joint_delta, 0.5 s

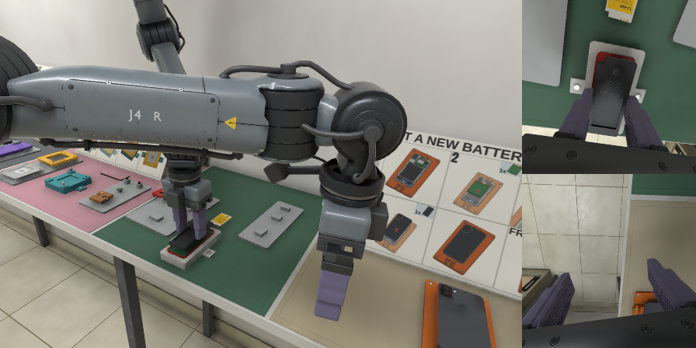R joints 6 0 -13 86 16 -93 9, 460 -180 180, 0 0 -100, 22 98 0, 94. L joints 3 26 -65 91 -25 -65 -25, 210 82 50, 5 1 -100, 90 -42 4, 42. Torso joints 746. Base. Camera 366 -497 470, -1 90 -43, 100 4 6

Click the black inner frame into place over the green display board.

L507494492481508511495492 B500500500
